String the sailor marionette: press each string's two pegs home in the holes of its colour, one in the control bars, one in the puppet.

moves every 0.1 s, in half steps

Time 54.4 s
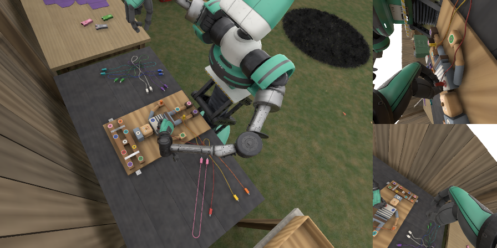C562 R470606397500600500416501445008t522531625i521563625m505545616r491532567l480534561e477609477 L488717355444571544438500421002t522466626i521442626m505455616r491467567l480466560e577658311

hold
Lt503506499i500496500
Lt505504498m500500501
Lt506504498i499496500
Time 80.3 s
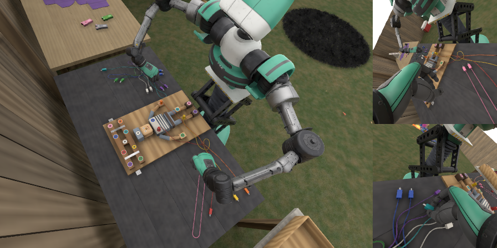C562 R472730447502600506595500469001t523535625i522559626m505544616r491532567l480535561e483640509 L532679294480598499504500400009t521470624i521437625m505456616r491467567l480466560e614635303

R500526500
R501522498
R501516498
hold
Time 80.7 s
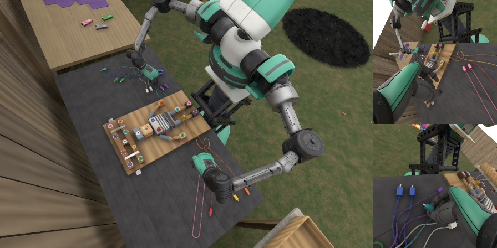C562 R472734447502600506595500469001t523535625i522559626m505544616r491532567l480535561e482641507 L532679294480598499504500400009t521470624i521437625m505456616r491467567l480466560e614635303

R500502500
hold
hold
Rt502493500i500504500
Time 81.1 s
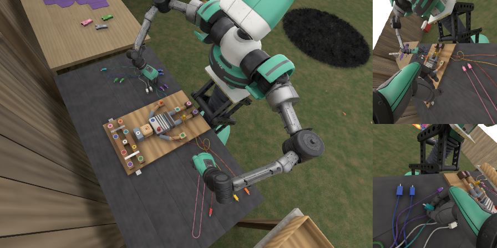C562 R472734447502600506595500469002t523535625i522559626m505544616r491532567l480535561e482641507 L532679294480598499504500400009t521470624i521437625m505456616r491467567l480466560e614635303

Rt503493499
Rt504493499i500504500
Rt500496500
Rt497500501i499501500
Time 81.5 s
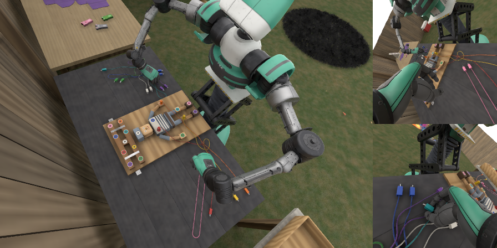C562 R472734447502600506595500469011t525527624i522563626m505544616r491532567l480535561e482641507 L532679294480598499504500400009t521470624i521437625m505456616r491467567l480466560e614635303

Rt496502501
hold
Rt498502500
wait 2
R503482499503500499500
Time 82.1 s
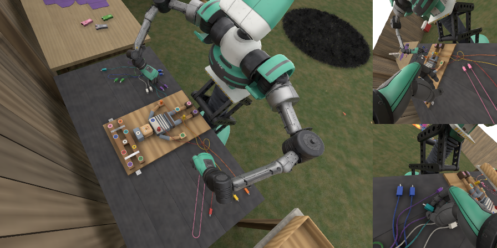C562 R472734447502600506595500469009t522530625i521563626m505544616r491532567l480535561e482641507 L532679294480598499504500400009t521470624i521437625m505456616r491467567l480466560e614635302

R503464495507500497500
R502460489522500493500
R498468484539498488500
R493476478554498483500
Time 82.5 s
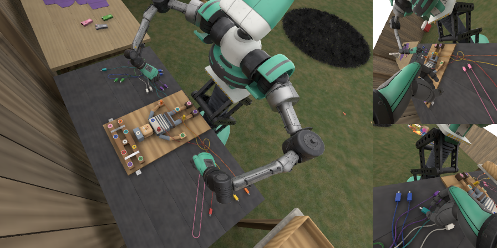C562 R473727446507598520595500469009t522530625i521563626m505544616r491532567l480535561e479640502 L532679294480598499504500400009t521470624i521437625m505456616r491467567l480466560e614635303

R489482473558500481500
R490496475553500482500
R492510480542500487500e476514398
R495518485529500493500e487518425
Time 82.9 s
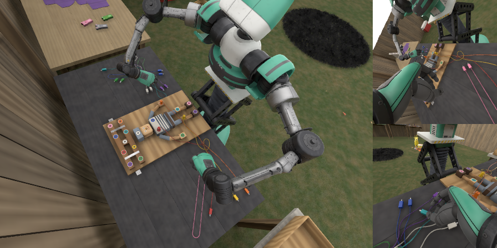C562 R471726442518583552595499469009t522530625i521563626m505544616r491532567l480535561e472642481 L532679293480598499504500400009t521470624i521437625m505456616r491467567l480466560e614635302

R494518487517500497500e495518449
R497514493e498514474
hold
R500502500500500500500
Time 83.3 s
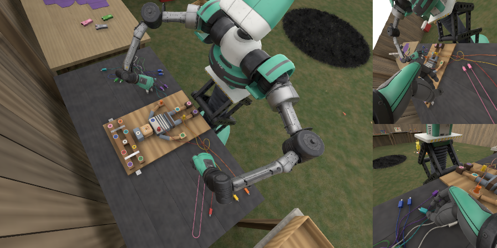C562 R470728441519579559595500469009t522530625i521563626m505544616r491532567l480535561e471644474 L532679294480598499504500400009t521470624i521437625m505456616r491467567l480466560e614635303

hold
hold
R501484506491502503500
R502466508481502507500
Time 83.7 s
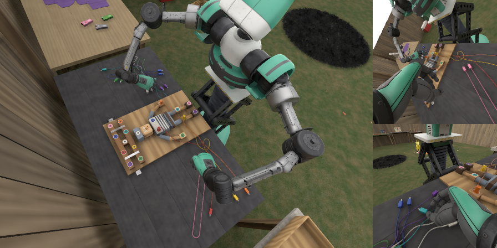C562 R470727441519580557595500469009t522530625i521563626m505544616r491532567l480535561e471644475 L532679294480598499504500400009t521470624i521437625m505456616r491467567l480466560e614635303

R503446514468504512500
R505438518460506514500
R505450525451508516500
R506474528450508517500
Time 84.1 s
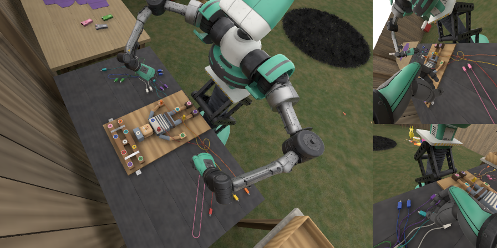C562 R471717443512593534594500465009t522530625i521563626m505544616r491532567l480535561e476637496 L532679294480598499504500400009t521470624i521437625m505456616r491467567l480466560e614635303

R505508525456508516500
R505532518464506515500
R504540512476504508500
R502534508487502506500
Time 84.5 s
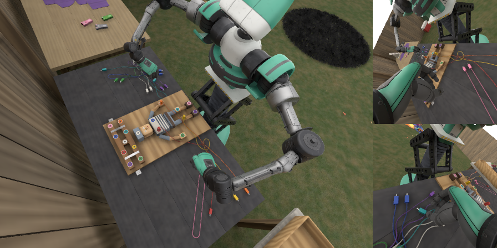C562 R472722446503600508592500461009t522530625i521563626m505544616r491532567l480535561e485638511 L532679294480598499504500400009t521470624i521437625m505456616r491467567l480466560e614635303

R501518506
R501508503
hold
hold
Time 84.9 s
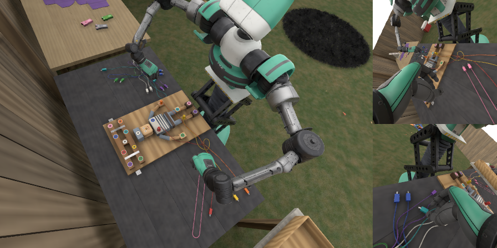C562 R472724447502600506592500461009t522530625i521563626m505544616r491532567l480535561e485639511 L532679294480598499504500400009t521470624i521437625m505456616r491467567l480466560e614635303

hold
R498500496508500496500
R497502491518500490500
R497504486530500487500
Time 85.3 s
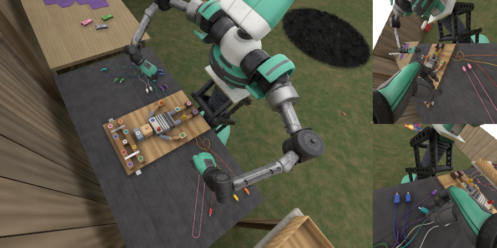C562 R471725446505599512592500461009t522530625i521563626m505544616r491532567l480535561e483639508 L532679294480598499504500400009t521470624i521437625m505456616r491467567l480466560e614635303

R494508484540500483500
R492510483546500480500e453500400
R493510481549500480500e457508390
R495508482545500482500
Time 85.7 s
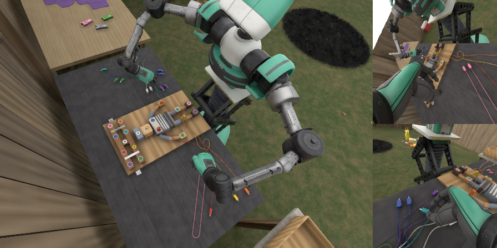C562 R470726444518590540592500461009t522530625i521563626m505544616r491532567l480535561e474640490 L532679294480598499504500400009t521470624i521437625m505456616r491467567l480466560e614635303

R497510486536498485500
R494508487523500491500
R494508487512500496500
R497506491506500499500
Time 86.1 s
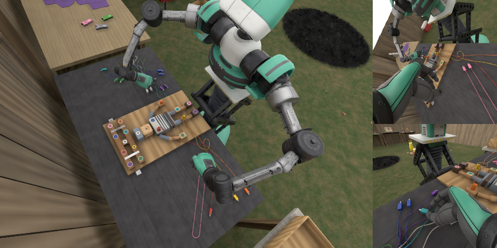C562 R470728441524579556592500461009t522530625i521563626m505544616r491532567l480535561e472644477 L532679294480598499504500400009t521470624i521437625m505456616r491467567l480466560e614635302

hold
hold
hold
R502484504491500503500
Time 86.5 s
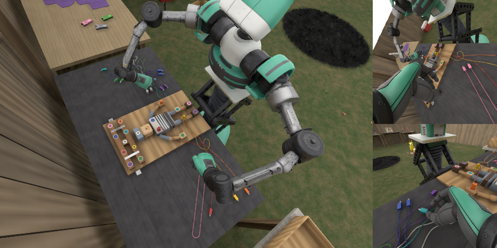C562 R470728441524579557592500461009t522530625i521563626m505544616r491532567l480535561e471644476 L532679294480598499504500400009t521470624i521437625m505456616r491467567l480466560e614635302

R504468508481500507500
R504448512470500513500
R505440518460500517500
R507452522454500520500
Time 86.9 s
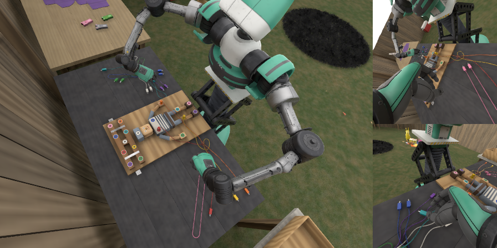C562 R470718443515592537592500461009t522530625i521563626m505544616r491532567l480535561e474638490 L532679294480598499504500400009t521470624i521437625m505456616r491467567l480466560e614635302

R510476525451500520500
R509510523455500518500
R507532519464500515500
R506540513477500509500
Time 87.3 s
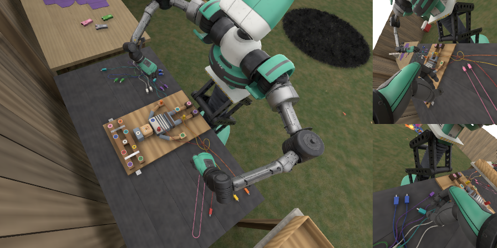C562 R471721446504599510592500461009t522530625i521563626m505544616r491532567l480535561e484638509 L532679294480598499504500400009t521470624i521437625m505456616r491467567l480466560e614635302

R503532507488500504500
R502518504494500501500
hold
hold
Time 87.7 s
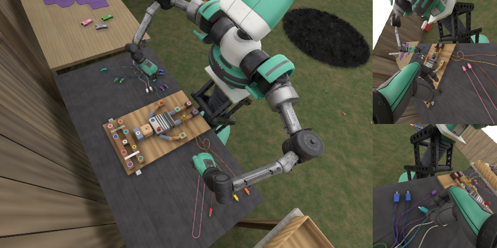C562 R472724446502600506592500461009t522530625i521563626m505544616r491532567l480535561e485639511 L532679294480598499504500400009t521470624i521437625m505456616r491467567l480466560e614635302

R500500500
hold
R500512500
R502530501
R503542502
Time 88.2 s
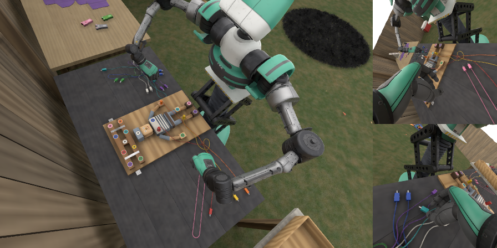C562 R472727446503600506592500461009t522530625i521563626m505544616r491532567l480535561e485639511 L532679294480598499504500400009t521470624i521437625m505456616r491467567l480466560e614635302

R502540504
R501530503
R502518501
R502510501
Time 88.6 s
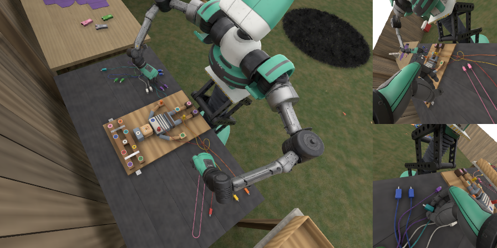C562 R472734447503600506592500461009t522530625i521563626m505544616r491532567l480535561e483641509 L532679294480598499504500400009t521470624i521437625m505456616r491467567l480466560e614635302

hold
R500500500
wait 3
Rt500506500i500496500
hold
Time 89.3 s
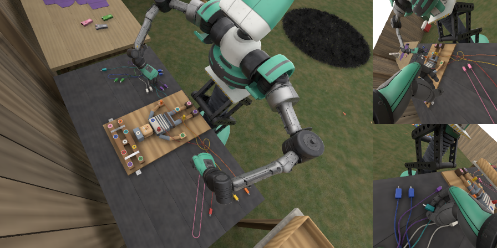C562 R472734447502600506592500461007t522531625i521562626m505544616r491532567l480535561e483641509 L532679294480598499504500400009t521470624i521437625m505456616r491467567l480466560e614635302

Ri500496500
Rt499502500i500495499
Rt499503500i500494499
Rt499504499i500494498
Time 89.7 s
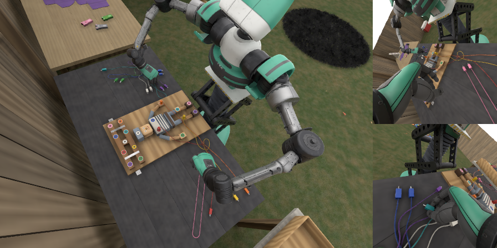C562 R472734447502600506592500461003t521534625i521559626m505544616r491532567l480535561e483641509 L532679294480598499504500400009t521470624i521437625m505456616r491467567l480466560e614635302

Rt500506498i499493498
Rt502508497i499492497
Rt502509497
Rt502510497i499492497
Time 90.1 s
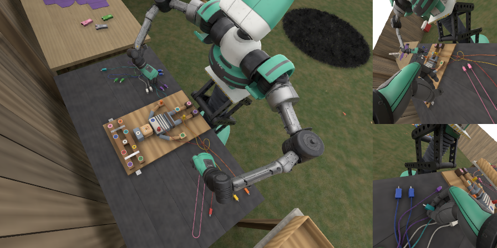C562 R472734447502600506592500461002t522534625i521558626m505544616r491532567l480535561e483641509 L532679294480598499504500400009t521470624i521437625m505456616r491467567l480466560e614635302

hold
hold
R500486500
R500472500500498500500e502488504
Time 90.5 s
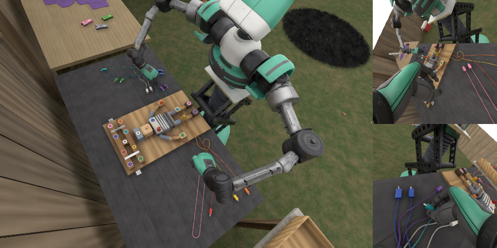C562 R472734447503600506592500461001t523535625i520558626m505544616r491532567l480535561e484641509 L532679294480598499504500400009t521470624i521437625m505456616r491467567l480466560e614635302

R500466500500490500500
R503472499500484500500
R503492499 L500500500
R501510498500494500500
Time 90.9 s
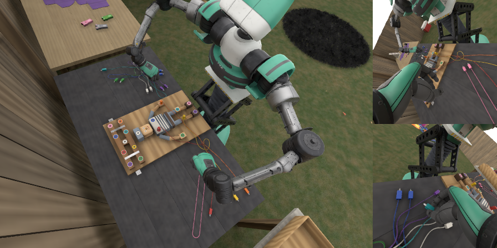C562 R472728447502600506595500468001t523535625i520558626m505544616r491532567l480535561e484639509 L532679294480598499504500400009t521470624i521437625m505456616r491467567l480466560e614635303

R500524500
R500526500
R500522500
R500514500
